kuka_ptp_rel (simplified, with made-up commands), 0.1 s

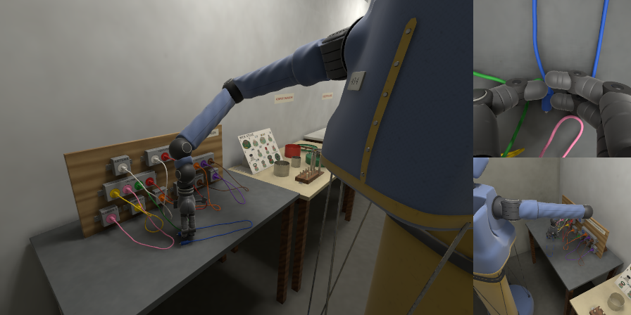R joints 68 61 -104 108 -55 -17 30, 599 -375 7, 4 10 -99, -21 97 9, 0, tips 0 -17 158, 15 1 157, -15 9 159. Torso joints 884. Base. Camera 501 462 610, -13 -94 -31, -99 13 0

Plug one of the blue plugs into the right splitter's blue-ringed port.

PTP_REL {A1 1.10, A2 0.61, A3 -0.09, A4 1.22, A5 -0.96, A6 0.07, A7 1.22}
SET_thumb({thumb_x 0.0, thumb_y 1.3, thumb_z -1.1})
SET_index({index_x 0.0, index_y -1.3, index_z -0.1})
